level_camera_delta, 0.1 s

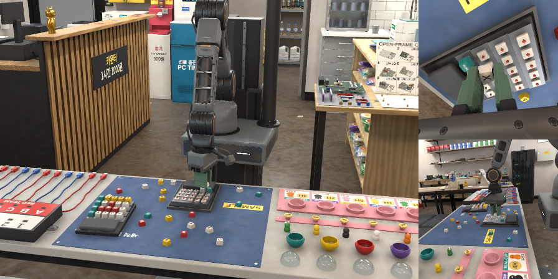R -16 588 1363, 0 100 0, -45 0 -89, 17. Base. Camera 651, 0 31 95, 100 0 0

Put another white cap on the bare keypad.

R472504533501470501496 B500500500
